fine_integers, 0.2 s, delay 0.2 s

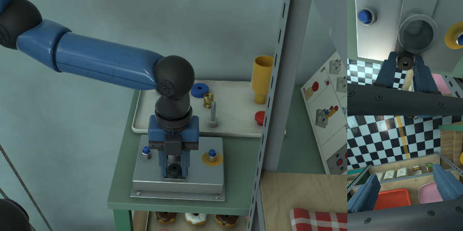R 341 -310 161, 0 0 -100, 0 100 0, 94. L 460 108 60, 0 0 -100, 100 4 0, 32. Base. Camera 518 -504 682, -7 78 -62, 100 9 -1
34091,-31029,16139,4,31415,4,9400,46039,10821,5972,21707,22689,49,3177,0,0,0

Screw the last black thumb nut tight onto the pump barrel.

34098,-31028,16140,3,31413,2,9400,46077,10816,6008,10176,29719,61,3177,0,4,4
